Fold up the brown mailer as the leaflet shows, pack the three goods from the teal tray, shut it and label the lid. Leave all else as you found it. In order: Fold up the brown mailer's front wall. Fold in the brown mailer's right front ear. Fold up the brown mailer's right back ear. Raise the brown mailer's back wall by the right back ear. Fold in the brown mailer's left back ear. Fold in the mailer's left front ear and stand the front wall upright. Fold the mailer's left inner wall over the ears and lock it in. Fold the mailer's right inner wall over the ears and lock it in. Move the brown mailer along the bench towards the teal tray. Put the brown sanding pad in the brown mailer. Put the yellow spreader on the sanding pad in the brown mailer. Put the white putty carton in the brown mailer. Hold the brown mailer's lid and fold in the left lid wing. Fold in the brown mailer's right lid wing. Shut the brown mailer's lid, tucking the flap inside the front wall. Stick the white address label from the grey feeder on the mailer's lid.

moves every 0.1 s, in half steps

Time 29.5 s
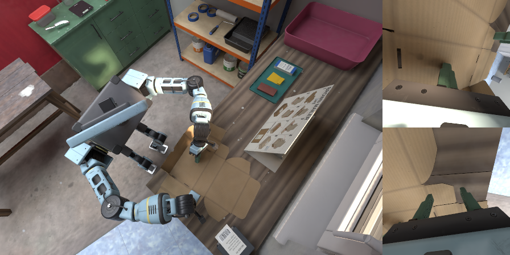C565 R473749258504600506445507417065e395707252 L478755311482585450448449432000e481722415

R508518504e504500502
R514532511500498500500
R514524513
R512508512
R512506512
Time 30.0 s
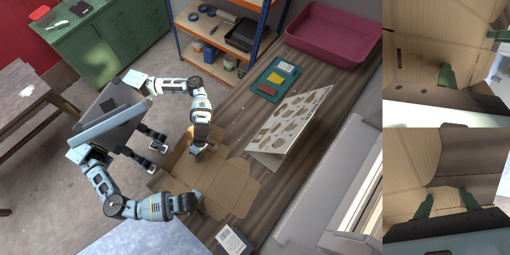C565 R475753260504600505446506416065e397708253 L478755311482585450448449432000e481722415

R512504510
R510504508
R508502508 L502534504
R508494506504500496500
R508484508506500496500
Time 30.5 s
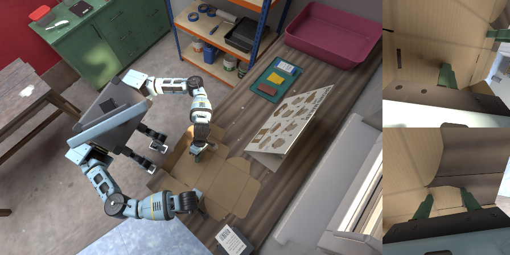C565 R476753261504600505445506417066e398708254 L478755311482585451448449432000e481722415

R508476508508500494500
R508472510510498494500
R511464514510498494500
R515458521510500494500
R521454529510500494500
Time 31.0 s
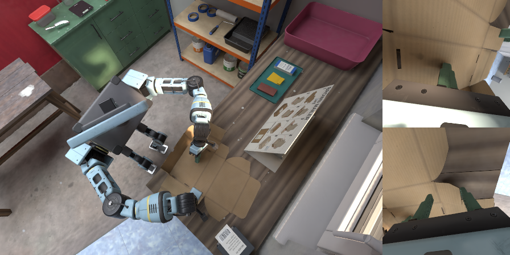C565 R477743262508599512446514417066e397706255 L478755311482585451448449432000e481722415

R527454537510500494500
R534462549510500494500e523480533
R534470549508500494500
R515472519508500494500
R489474476510500494500
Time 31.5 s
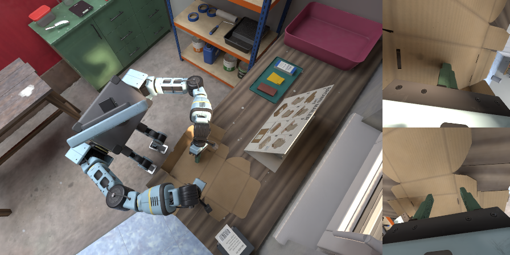C565 R483734272512598518447521418065e402701261 L478755311482585450448449432000e481722415

R466500443510500494500
R457538432508500494500
R466572443508500494500e444540436
R483582469508500494500
R508562506508500496500
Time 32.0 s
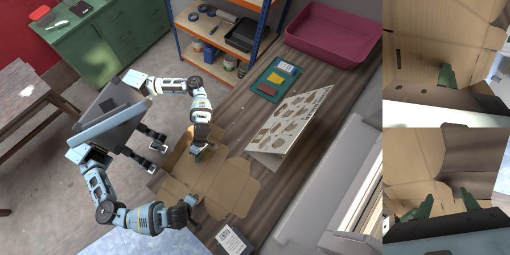C565 R474741259518595526448531420065e389709246 L478755311482585450448449432000e481722415

R527524535508500494500
R532484543504502490500
R527456537500504488495
R532452545501504486500
R540468558501506484489e512480512
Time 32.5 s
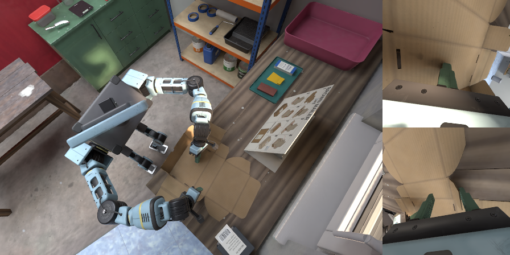C565 R480740267526592529450539423060e391709248 L478755311482585450448449432000e481722415

R544500562499506486500
R542530558496504490485
R534562547496502494500
R525572533498502498500
R512554512494502506500
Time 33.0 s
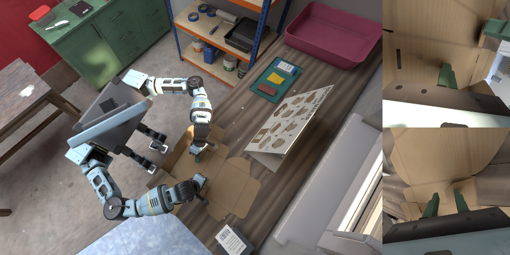C565 R490748283536590526451542424036e396712251 L478755311482585450448449432000e481722415

R502522500486500511500
R496490492477500515500e521464529
R491458482475500519500e521450537
R481446463479498523500e521452539
R472462451483496529484
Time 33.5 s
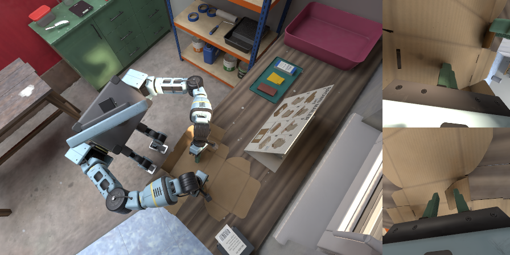C565 R487742279522597508447519418035e401703260 L478755311482585450448449432000e481722415

R466494443487498534500
R466510445489500534500
R479514465493500522500
R494508488
R500504496498500502500
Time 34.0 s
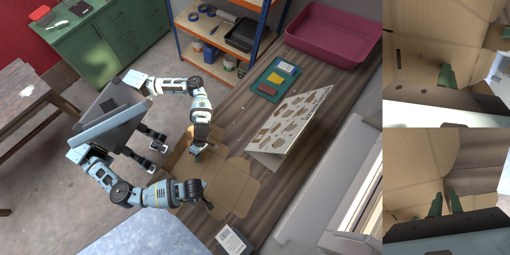C565 R480742269501600500445501416019e405702265 L478755311482585450448449432000e481722415

R502502498498500502480
hold
R504502500
R502502496500500500500
hold
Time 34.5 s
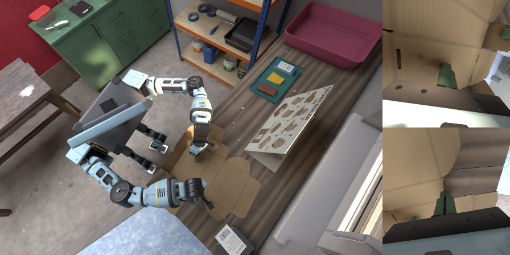C565 R481742269500600500446500416002e405702265 L478755311482585450448449432000e481722415

hold
R498494502490500488506
R492488508483500477500
R488484512479500473500
R485484515479500477500e459470470
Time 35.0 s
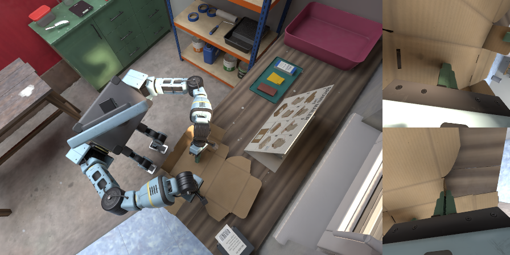C565 R479740270515598489445499416002e397699257 L478755311482585450448449432000e481722415

R481486519483502485500e471470485
R477488523488506496500
R475490529494508506500
R473492535498510512500
R473498539504514512500
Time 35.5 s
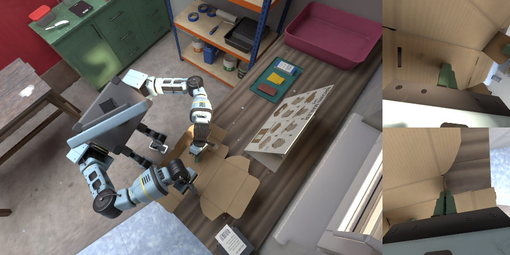C565 R473738274518595475439491421003e394694256 L477755311482585451448449432000e481722415

R473504539508516510500
R475514539514518507500
R477522537518520503500
R477530533522518501506e489510484
R479538531526514499500
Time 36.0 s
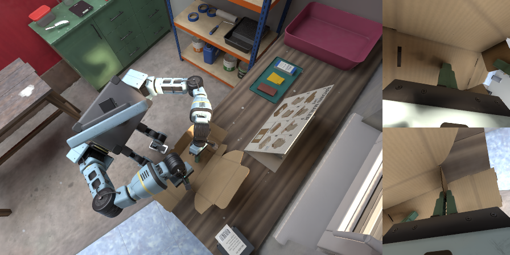C565 R465739282510597478426492433004e393693256 L477755312482585451447449432000e481722415

R483542525526508495500
R485546519524502493506
R493554514516500497500
R502558508508500502506
R508562504504500504500
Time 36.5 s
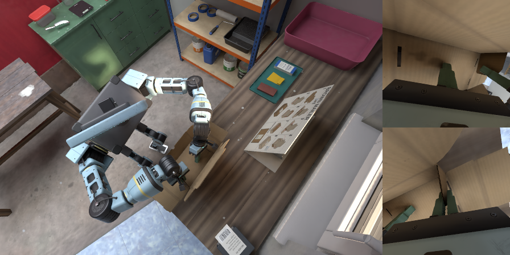C565 R461745286513598488424502435006e390697251 L477755312482585450447449432000e481722415

R510560500502500504500
R512542498502498500506
R510522498502498500506
R508514496502498500500
R508514498
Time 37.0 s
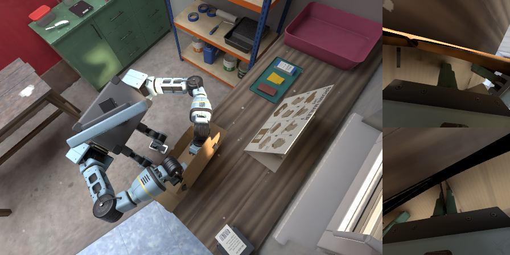C565 R461753287511599487423500436004e391700251 L477755312482585451448449432000e481722415

hold
hold
R508514498502498500490 L504504504
L508476508e498476500
L531472533494498498500e503486538
L554478562484498495500e505506580
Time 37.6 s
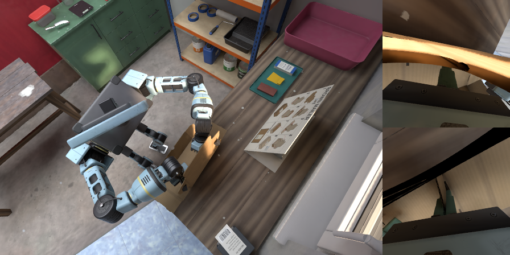C565 R462753286511599487423501436002e391700251 L482750317483584449448448432000e482720418

L563492576480498493500e502522594
Re502500502 L565492577480498493500e494524598
L565492577480498495500e489524592
L565494577480500495500e485524583
L565496577480500495500e481522579
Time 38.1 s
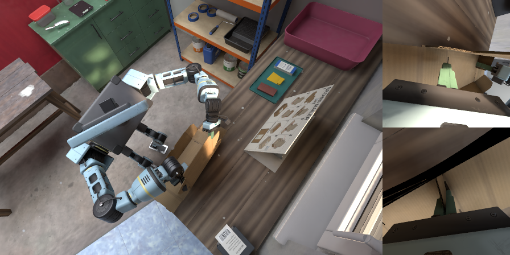C565 R462753286511599487423501436002e391699251 L499748338488573433445439443000e480726443

L569494571480498495500
L580496543486498497500
L588502509
L575506467498500500500
L550508438
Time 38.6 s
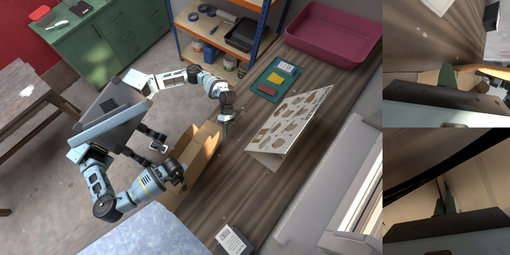C565 R462753286511599487423501436002e391699251 L517747343489567426445434449000e479730444

L501506424
L457504430e505494470
L443504476e497496516
L449502526e490500554
L446502540500498498500e486500565
